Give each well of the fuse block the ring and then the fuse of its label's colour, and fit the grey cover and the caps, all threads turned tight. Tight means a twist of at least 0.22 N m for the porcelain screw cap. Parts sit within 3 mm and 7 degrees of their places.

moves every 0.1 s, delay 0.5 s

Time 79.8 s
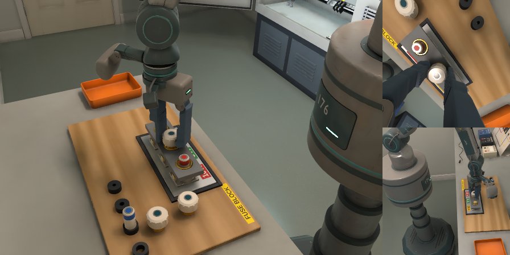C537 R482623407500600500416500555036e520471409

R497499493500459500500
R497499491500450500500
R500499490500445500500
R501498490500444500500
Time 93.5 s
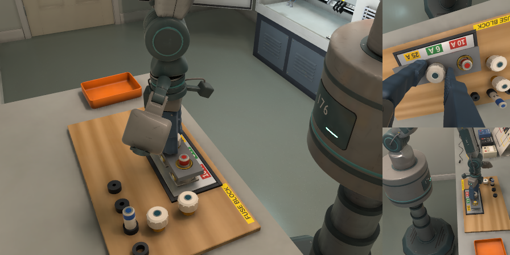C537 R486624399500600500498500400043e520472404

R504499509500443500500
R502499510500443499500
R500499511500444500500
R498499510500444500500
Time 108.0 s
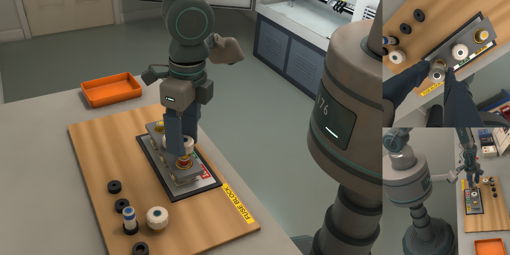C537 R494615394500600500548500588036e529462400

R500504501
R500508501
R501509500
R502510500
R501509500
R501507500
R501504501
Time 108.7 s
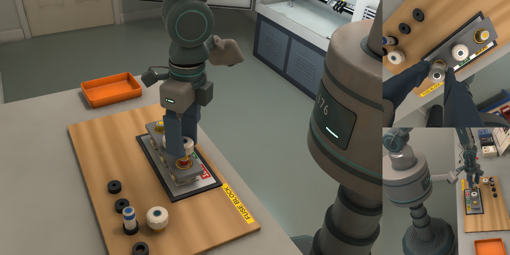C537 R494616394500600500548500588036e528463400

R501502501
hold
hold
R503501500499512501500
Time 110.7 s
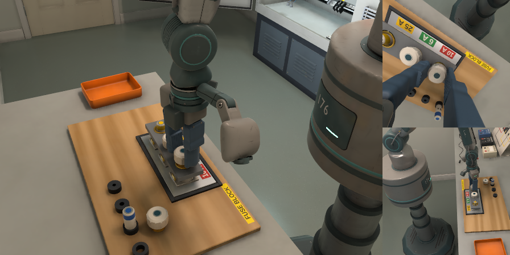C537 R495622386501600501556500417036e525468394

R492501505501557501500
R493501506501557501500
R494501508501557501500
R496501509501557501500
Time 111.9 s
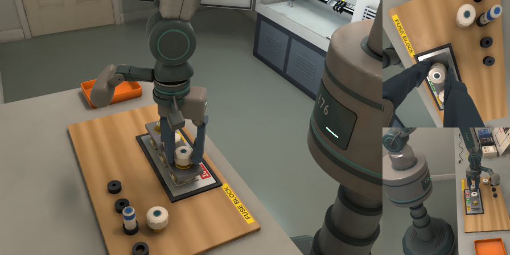C537 R488622391500600499404500527036e522470398

R499499496501474500500
R498498493500459500500
R499499491500449500500
R501499490500445500500
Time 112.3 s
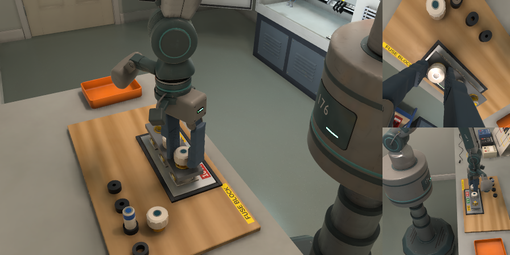C537 R488623393500600499422501562044e522470399

R503499490500444500500
R504499491499443500500
R506499492499443500500
R508499493499444500500
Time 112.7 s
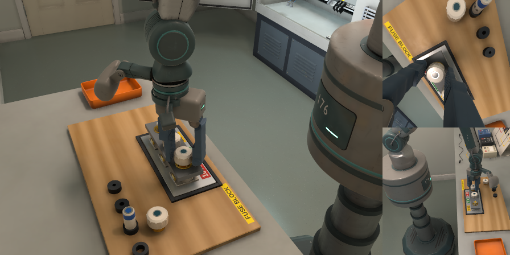C537 R487623391500600500403500523044e522470398

R509498494500444500500
R510499496500444500500
R510499498500444499500
R511499500500444499500
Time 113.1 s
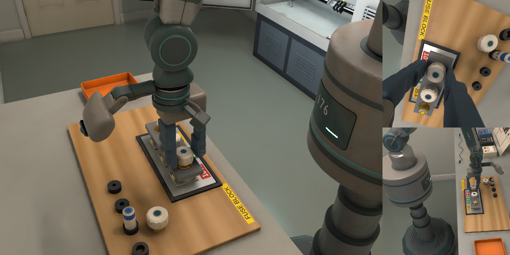C537 R488623387500600500416500446044e523470395

R511498502499443499500
R511499504499443500500
R509499506500444500500
R508499508500444500500
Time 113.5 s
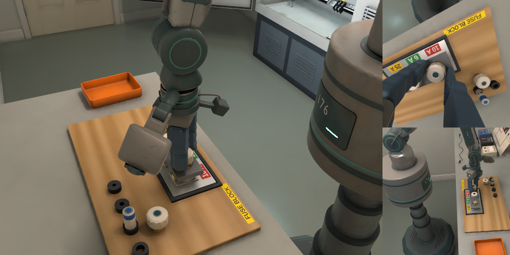C537 R491623385499600500481500402044e524470393

R506499509500444499500
R505499510500443499500
R503499511500443500500
R501499511500443500500
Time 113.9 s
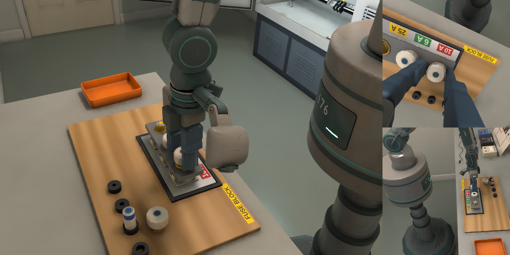C537 R495623386500600500559500419044e525468393

R499499510501444500500
R496499509501444500500
R495499508500445500500
R495499506500455500500
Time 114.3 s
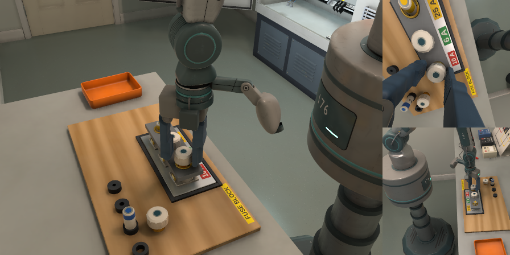C537 R497623389500600500599500487044e525468395

R497499504500468500500
R499499502500483500500
hold
hold
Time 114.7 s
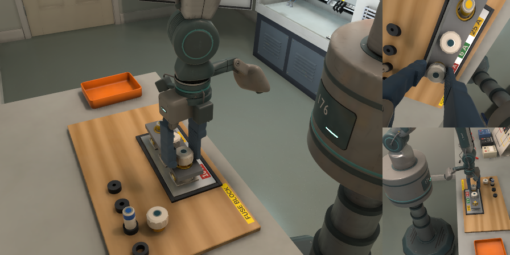C537 R496623393500600500572500570044e524468399

hold
R500498499500500501483
R500498498500502501500
R502499497500513500500
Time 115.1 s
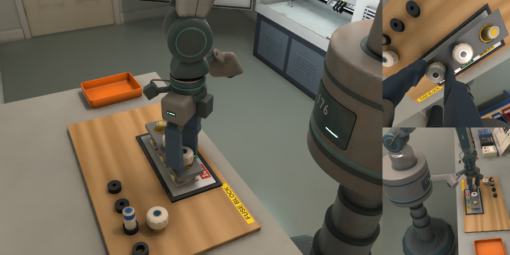C537 R495623394501600500548500588044e524468400

R504500497500526500500
R505500496500540500500
R506500494500551500500
R505500492500556500500
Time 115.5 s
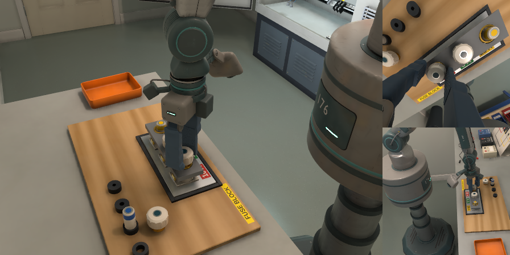C537 R494623394500600500548500588043e524468400

R504500491500557500500
R502500491499557500500
R500500491498557500500
R498500491498556501500
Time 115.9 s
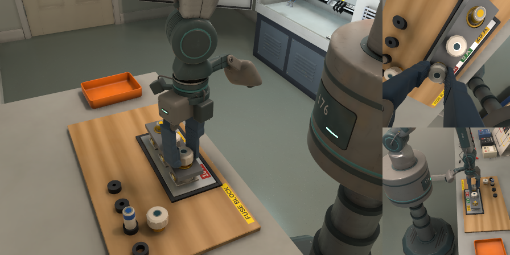C537 R496623393500600500580500560036e524468398

R496500492499556501500
R495500493499557501500
R493500494499557501500
R492500496500557501500
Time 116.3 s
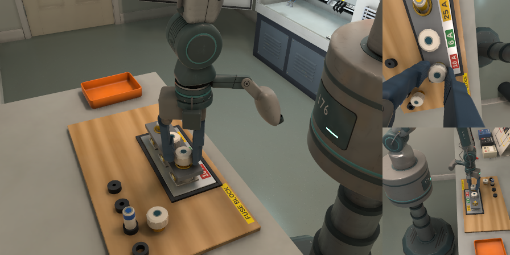C537 R497623389500600501599500483036e525468395

R492500498500556501500
R491500500500556501500
R491500502501557501500
R492500504501557501500
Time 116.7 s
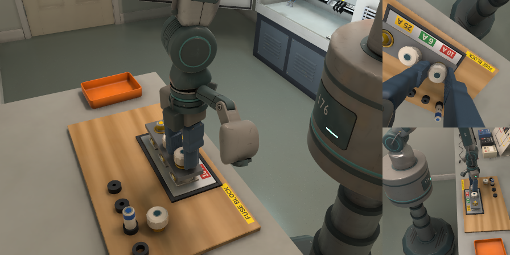C537 R495623386501600501555500417036e525469394

R493500505501557501500
R494500507501556501500
R495500508501556501500
R497500509502556500500
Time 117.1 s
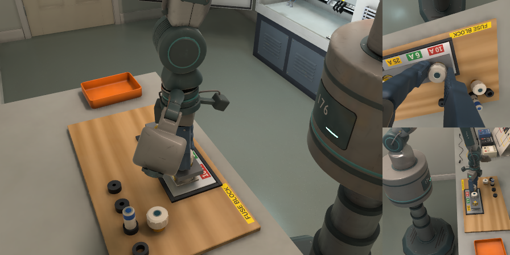C537 R491623385501600499468500405036e523470394

R499500510502557500500
R501500510502557500500
R502500509501555500500
R503500507501544500500
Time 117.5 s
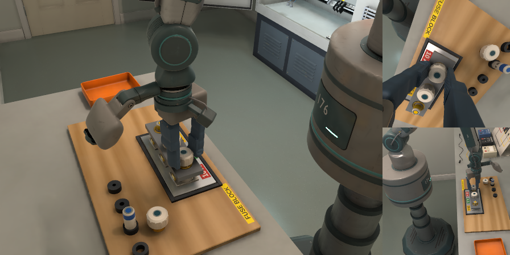C537 R488623387500600499414500449036e523470396

R503500505501532500510
R501500504501517499507
R499499503501504499500
R497499500501488500500
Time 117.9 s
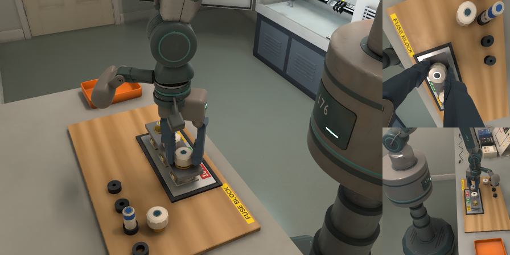C537 R488623391500600499404500528036e522470398

R498499497500474500500
R499499493500459500500
R499499491500449500500
R500499490500444500500
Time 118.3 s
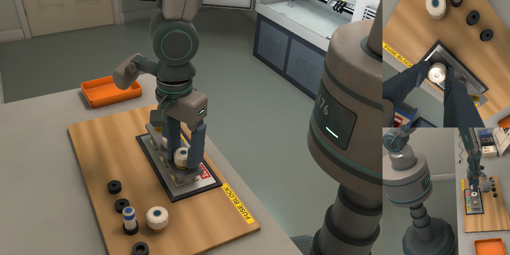C537 R488624393500600500422500563041e522470399

R502499490499443500500
R504499491499444500500
R506498492499444500500
R508498493500444500500
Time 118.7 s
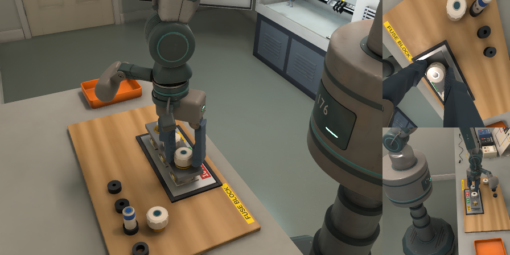C537 R487624391500600500403500524043e522471398

R509499494500443500500
R511499496499443500500
R511499498499444500500
R511499500500444500500
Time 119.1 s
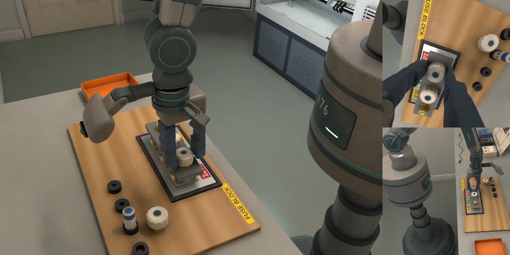C537 R488624387500600500416500446043e522471395

R511499502500444499500
R510498504500444499500
R509499506500444499500
R508499508500443500500
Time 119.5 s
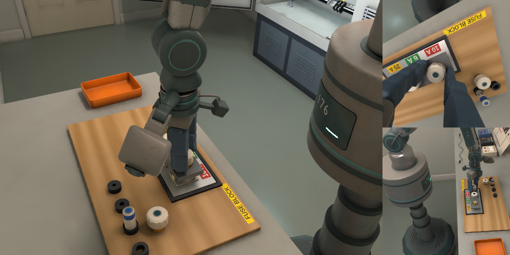C537 R491624385500600500482500402043e523470393

R506499509500443500500
R505499510500444500500
R503499510500444499500
R501499510500443499500
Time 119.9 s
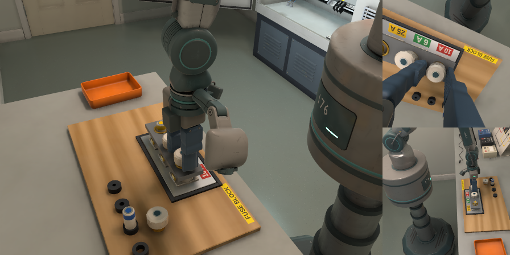C537 R495623386500600500558500419043e524469393

R498499510500443500500
R497499510500443500500
R495499509500446500500
R495499506501456500500
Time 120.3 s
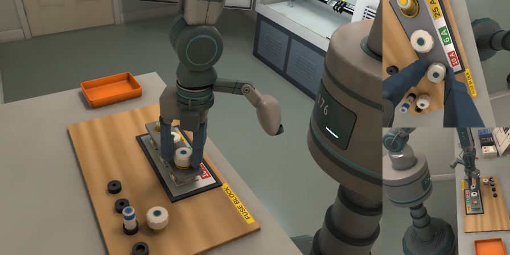C537 R497624389500600500599500486043e524468395

R496499504501468501500
R499499502500482501500
hold
R501498501500500500500
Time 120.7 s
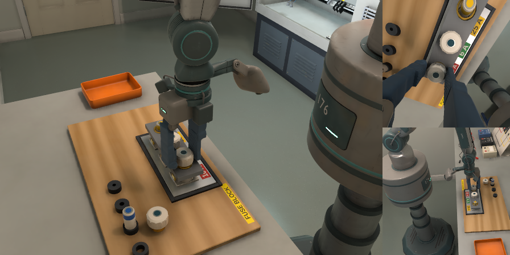C537 R496624393500600499578500563043e524468398

hold
R501499500
hold
hold
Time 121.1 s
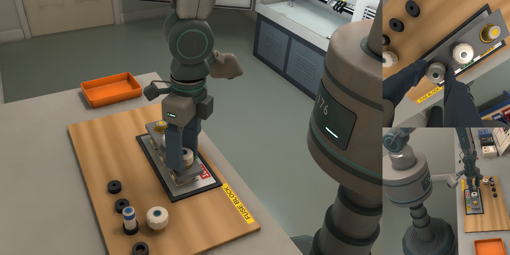C537 R495624394500600500547500588043e523469400

R500499499500500500483
R500499498500502500500
R502499497500513500500
R504499497500526500500
R505499495500540500500
R506499493500550500500
